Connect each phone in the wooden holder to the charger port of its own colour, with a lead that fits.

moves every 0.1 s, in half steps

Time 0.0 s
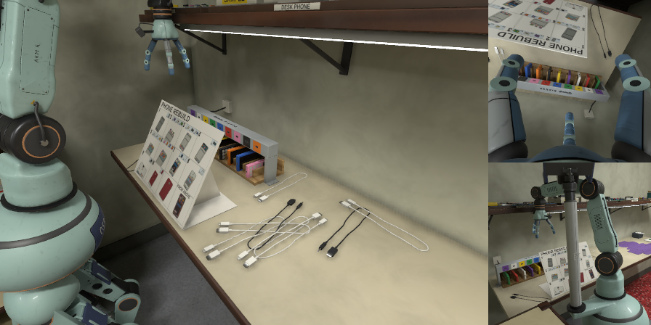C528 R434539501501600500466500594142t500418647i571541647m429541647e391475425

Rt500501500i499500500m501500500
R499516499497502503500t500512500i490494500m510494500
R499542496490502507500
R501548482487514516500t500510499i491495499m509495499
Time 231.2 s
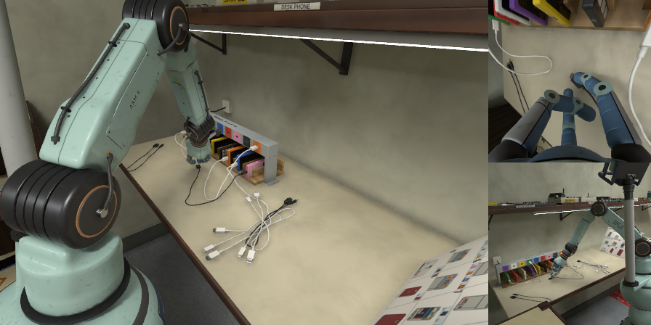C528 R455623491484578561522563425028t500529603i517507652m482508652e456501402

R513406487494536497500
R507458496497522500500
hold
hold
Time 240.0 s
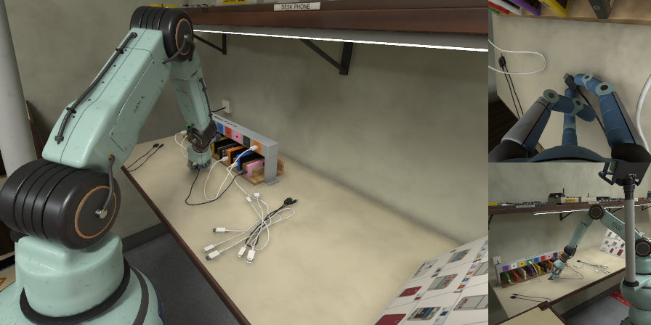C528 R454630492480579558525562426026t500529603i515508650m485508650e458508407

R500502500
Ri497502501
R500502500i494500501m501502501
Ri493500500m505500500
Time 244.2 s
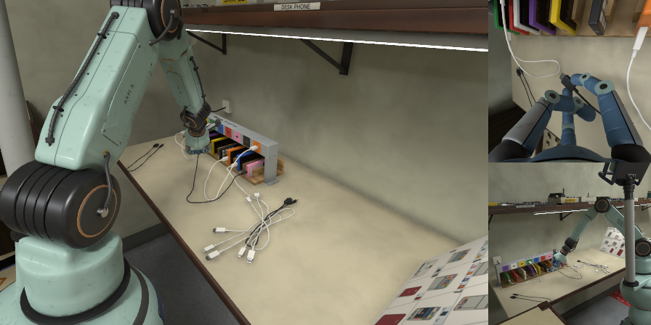C528 R455614491488578561517562424022t500529603i514503647m486503647e453495397

R528412483497560500500
R537434483499564501500
R544454484501564501500
R549476492504564499500
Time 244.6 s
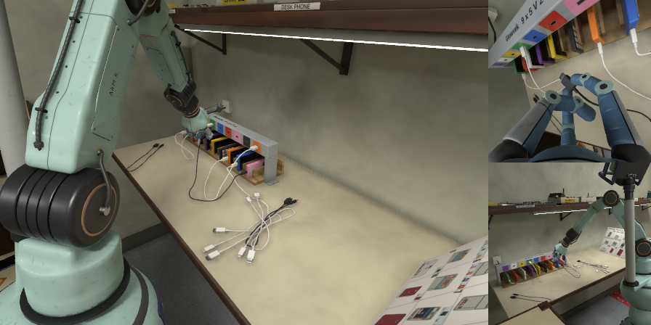C528 R464596487518578559478562425022t500529603i514503647m486503647e448487387

R551492499506564497500
R554510508507562499500
R553524515508556497500
R545530519507544496500
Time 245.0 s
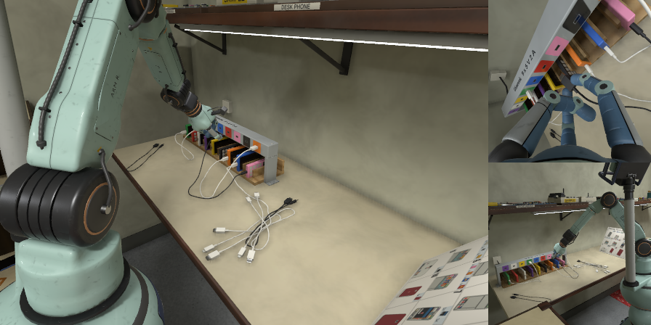C528 R476597488544575549449566445022t500529603i514503647m486503647e446490393

R536528521507532496500
R531524519506520497500
R529518519504512499500
R517510514
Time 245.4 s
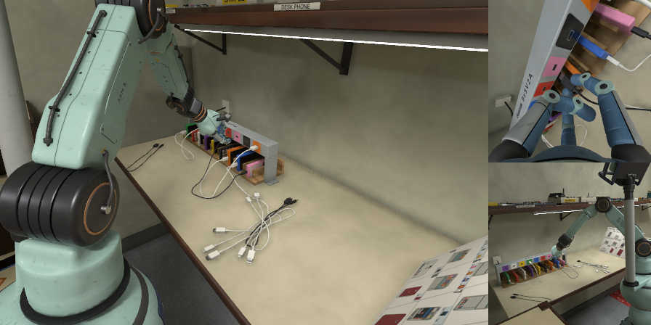C528 R483601492553572544442569457022t500529603i514503647m486503647e447497401

R506504506501502499500
hold
hold
hold
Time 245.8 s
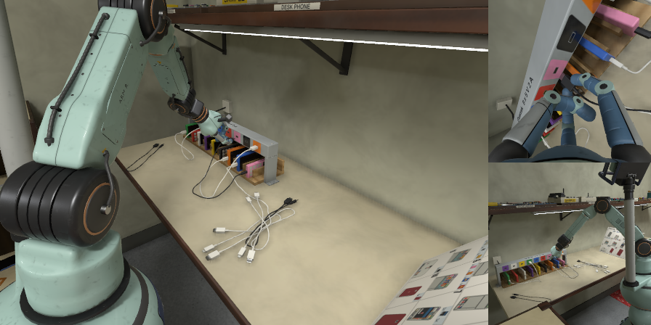C528 R484602493554572544442570458022t500529603i514503647m486503647e447498402

hold
R504496501
R507492501497502500500
R509488503
R507490504497502500500
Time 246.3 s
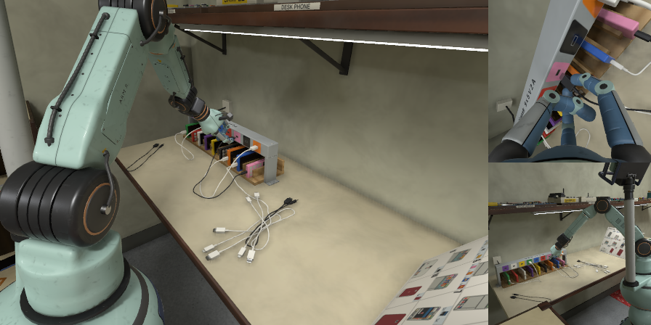C528 R485601493555572543441569458022t500529603i514503647m486503647e448498401

R507496504499502499500
R504502504
R503504506
R500506506
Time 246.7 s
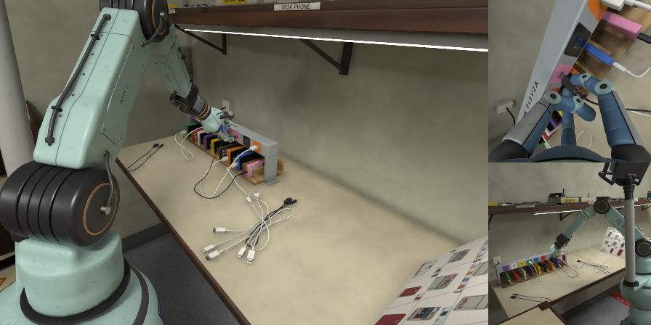C528 R486600494555572542441569458022t500529603i514503647m486503647e448499402

R500506506
R501504504
R501502504
R501502504
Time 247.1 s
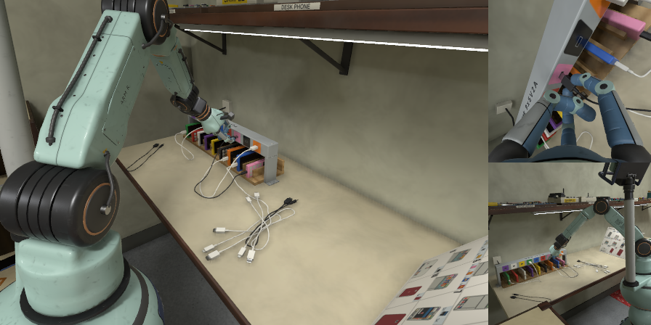C528 R487601495555572542441569458022t500529603i514503647m486504647e448500403

R503500503
R506498503
R507498504
R507498504
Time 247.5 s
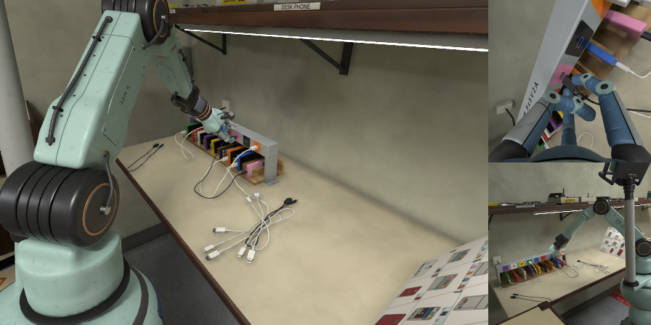C528 R487601495555572542441569458022t500529603i514505647m487505647e448500403

R507498504
hold
hold
hold
R507500504
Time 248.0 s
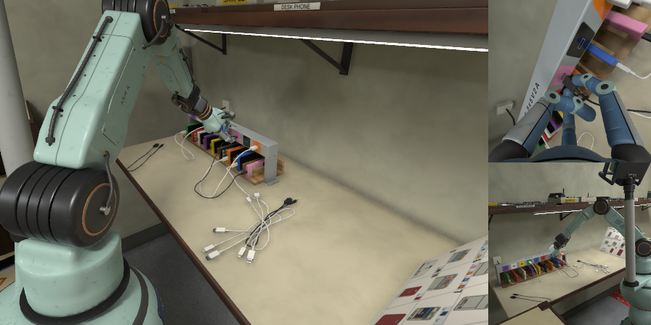C528 R487601496555572541441569458023t500529603i514505648m487505647e448500403

R509500506
R510498507
R511498508
hold
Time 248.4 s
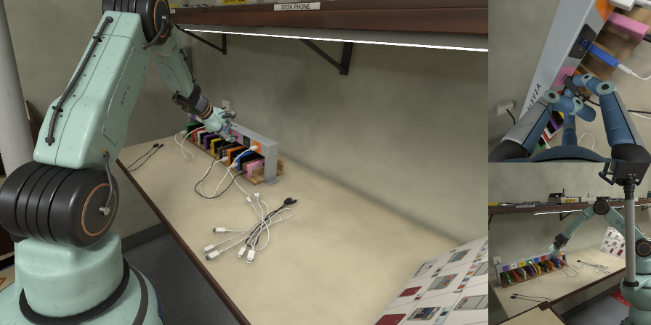C528 R488600496555572541441569458024t500529603i514507648m487507647e449500403

hold
hold
R503500503
Ri504502500m495503500
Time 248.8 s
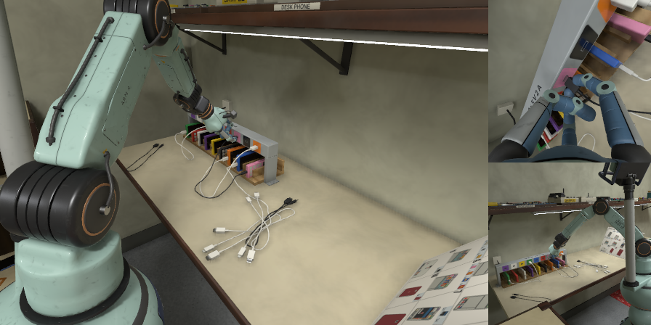C528 R489600496555572541441569458023t500529603i514506648m487507647e449500403

Ri507504500m490506500
Ri509505500m486508499
Ri505503500m492505500
Ri500501500m501500500
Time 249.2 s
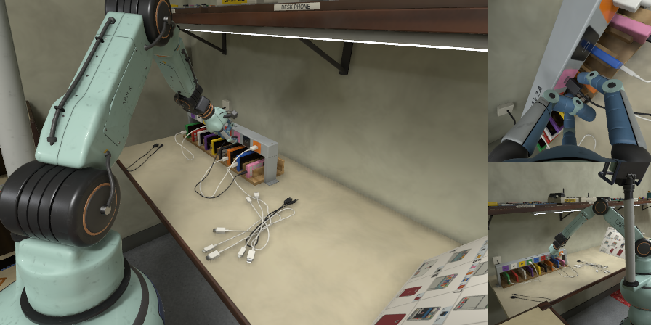C528 R489600497555572542441569458036t500529603i521510648m477512647e449500403

Ri497500499m506497500
hold
Ri498500499
hold
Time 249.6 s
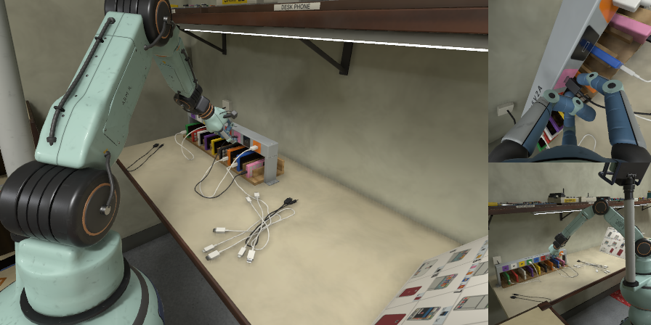C528 R489600497555572542441569458032t500529603i519511647m481510647e449500403

Ri499500500m501500500
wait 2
R494502494
R487504490
R486502489
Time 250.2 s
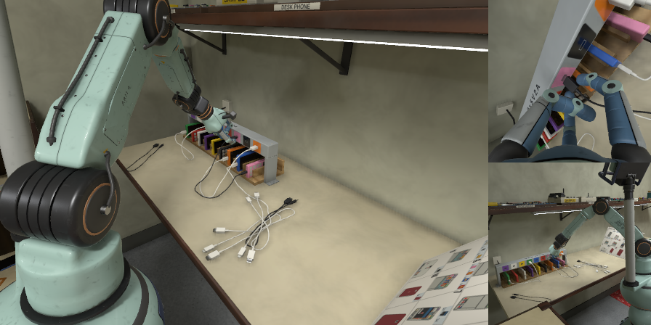C528 R488601496555572542441569458031t500529603i518511647m482510647e448500403

R486502489500502500500
R486504489
R487504490
R491502494
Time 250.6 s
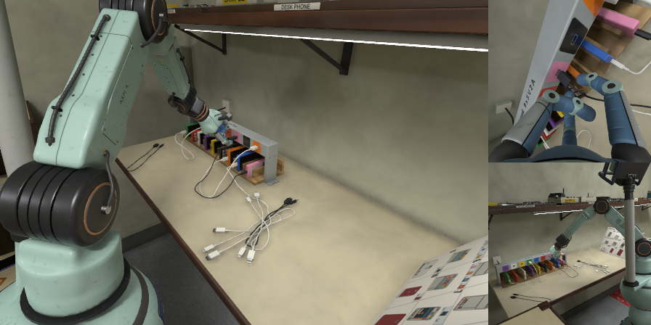C528 R485601493556572541441569459031t500529603i518511647m482510647e447499402

R497502497
hold
hold
hold
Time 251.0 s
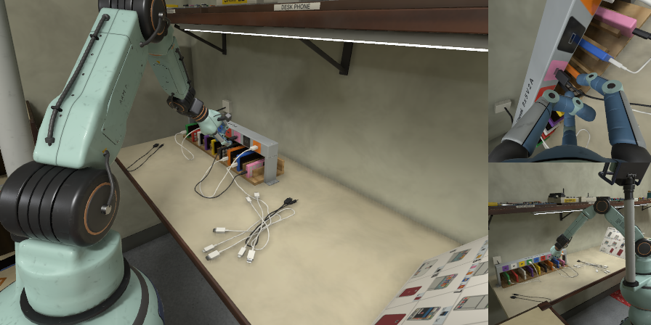C528 R484602493556572541441569458031t500529603i518511647m482510647e447499402

hold
Ri492495500m508495500
Ri481489494m518490494
Ri482490493m518490493
hold
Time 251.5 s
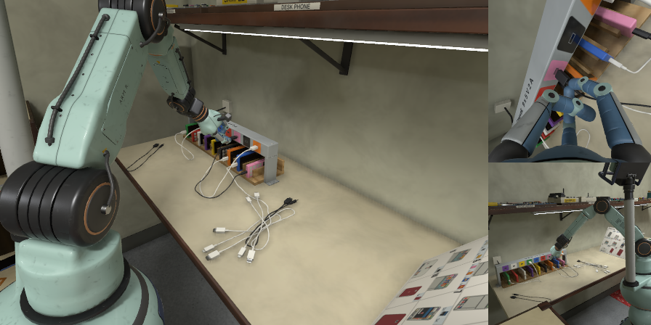C528 R484602493556572541441569458012t500529603i506503644m493502644e447499402

hold
R500500500
hold
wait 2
R504498504
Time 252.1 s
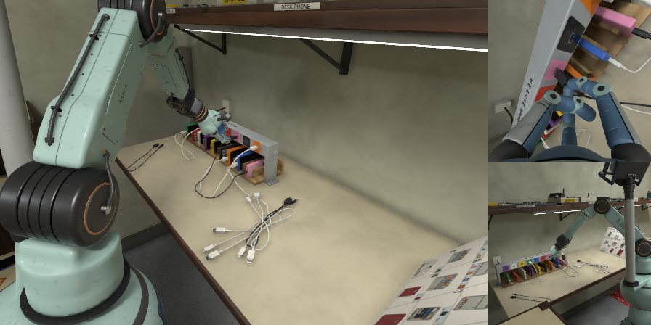C528 R484602493556572541441569458011t500529603i506502644m494501643e447499402

R509496508
R513496510
R516498510i493496496
R519500513i488492491m508495495
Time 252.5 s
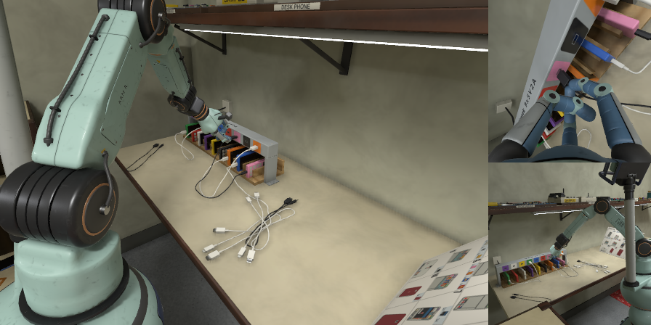C528 R485601494555572541441569458013t500529603i505505644m494504644e447499402

R519500513i487491491m511492493
R511502508m511493493
R506502506
R503502503
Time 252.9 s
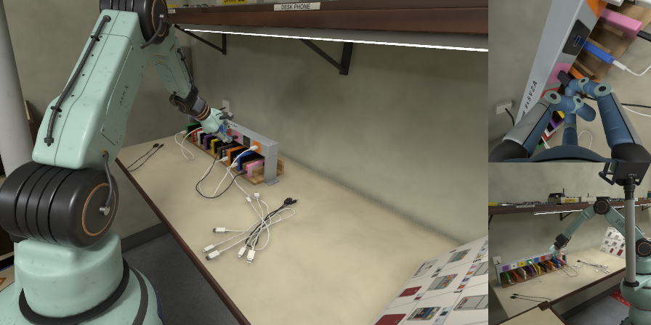C528 R486601494555573541441569458012t500529603i506505644m495505643e448499403

R501502501
R503502503
hold
Rm510495494
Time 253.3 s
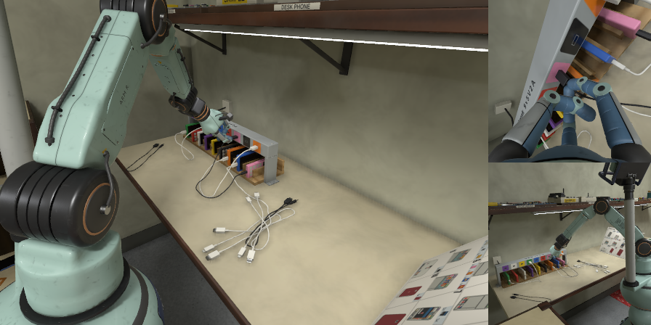C528 R486602494556572541441569458011t500529603i505502643m495502643e447499403

hold
Ri503503501m494504502
Ri508506503m491506503
Ri509506503m490507504
Ri507505502m492505503
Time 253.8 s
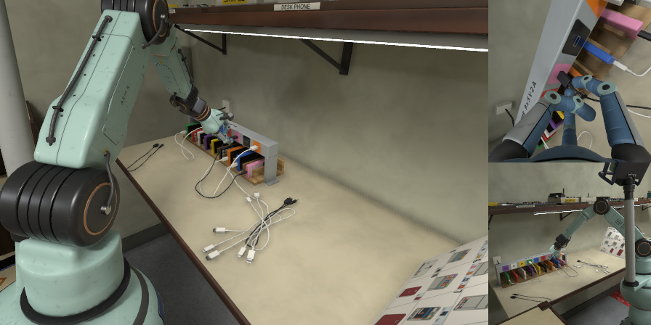C528 R486602495556572541441569458023t500529603i513507646m486508646e448499403

Ri504502501m497502501
hold
hold
hold
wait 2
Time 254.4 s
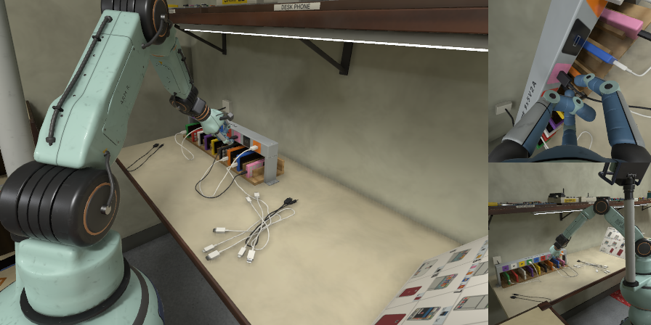C528 R486602495556572541441569458027t500529603i515508646m484509647e448499403

R493474493
R487448485500498500500
R485426466500488500500
R492422445501480501500
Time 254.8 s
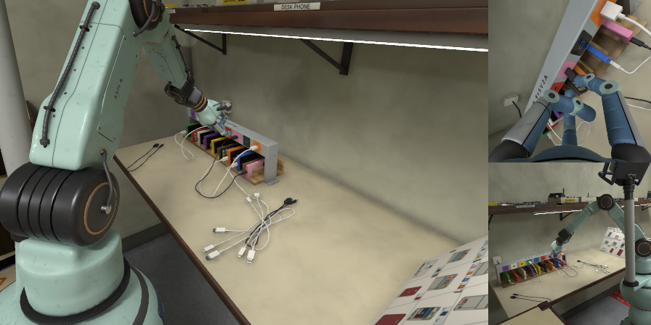C528 R484590490553572545444569455027t500529603i515508646m484509647e446493396

R515432419500478500500
R537450402497480500500
R554468396497484500500
R560480396496488499500
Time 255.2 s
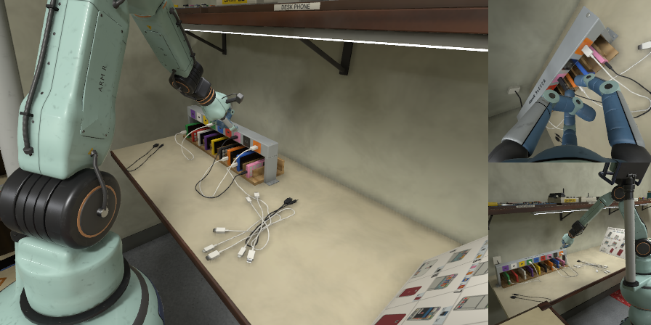C528 R492580469547572551450569447027t500529603i515508646m484509647e449479374

R561488397494492500500
R564494400494496500500
R567500400494500500500
R567504403493502499500
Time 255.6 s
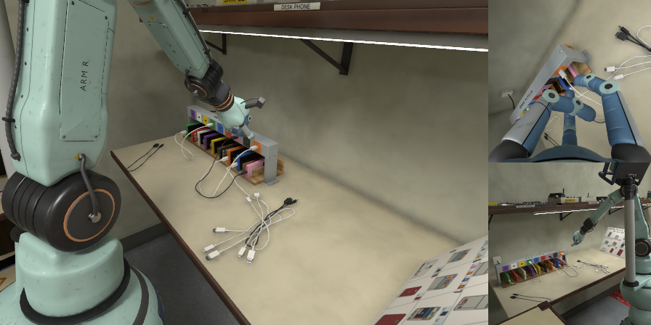C528 R506579447545574550452567443027t500529603i515508646m485509647e449474359

R567508403493502499500
R568514404493504501500
R570520406493504501500
R570526406492504503500
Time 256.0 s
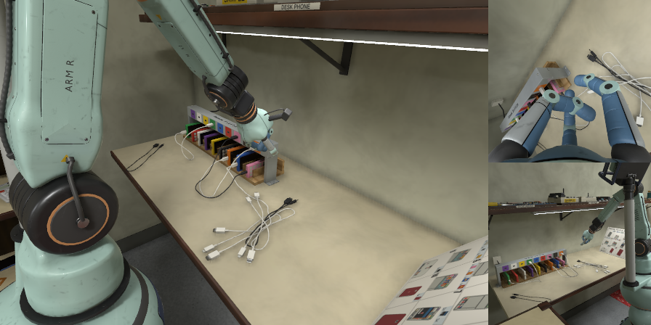C528 R520582426545577545450564441027t500529603i515508646m484509647e449473352

R570536409493502504500
R564546417493498507500
R554554436493494510500
R541558459493492510500
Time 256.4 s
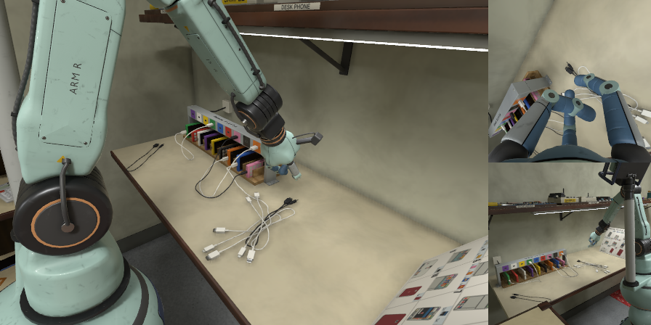C528 R533592410538582543448557437027t500529603i515508646m485509647e457475353

R522554483494492509500
R508542500496496507500
R501524504497498506500
hold
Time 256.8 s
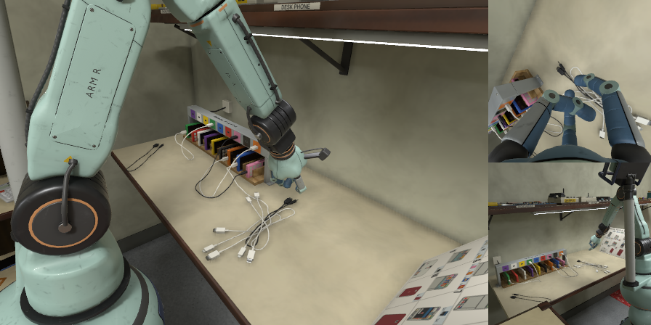C528 R535600409532585542447553433027t500529603i515508646m485509647e466479357

R500502500
hold
hold
hold
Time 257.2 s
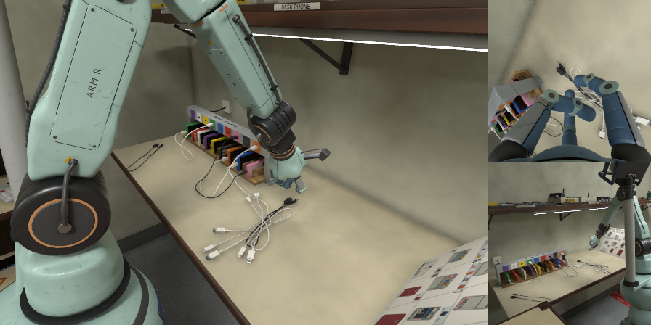C528 R535600409533585542447553433027t500529603i515508646m485509647e466479357

hold
R501500499
R503500497 B500501500
R503500497 B500502500
R504500496 B500504500
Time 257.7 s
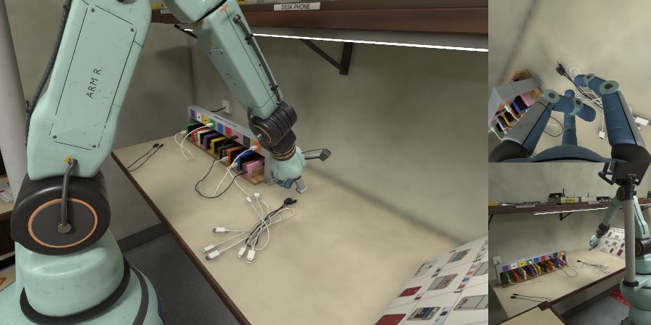C528 R535600409533585542447553433027t500529603i515508646m485509647e466479357

R506500494 B500504500
R507500493 B499505500
R508500491 B499506500
R508498491 B499507500
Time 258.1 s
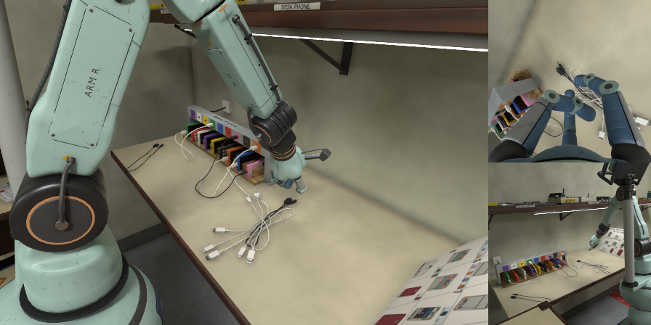C528 R535600409533585542447553433027t500529603i515508646m485509647e466479358

R510498490 B499507501
R511500489 B499508501
R514500486 B500509500
R514500486 B500510500
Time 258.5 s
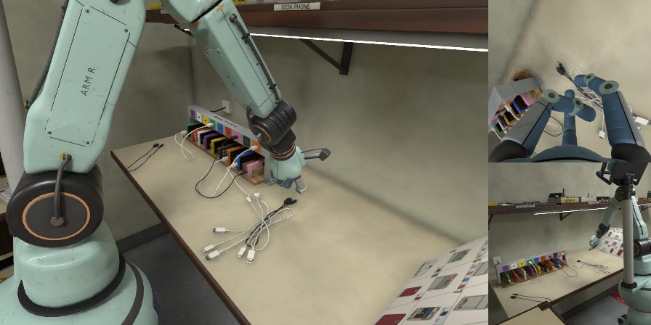C528 R535600409532585542448553433027t500529603i515508646m485509647e464479360

R514502486 B499510500
R514502483 B499511501
R515500479 B499512501
R518498481 B499513500
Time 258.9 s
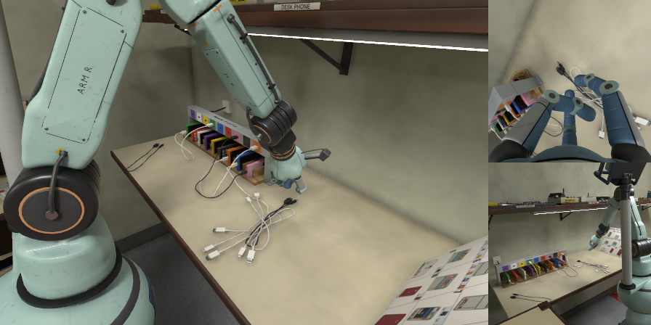C528 R535600409532585542448553433027t500529603i515508646m485509647e463480363

R518500484 B498513500
R520500480 B498514501
R520500477 B499514501
R520500477 B499515500
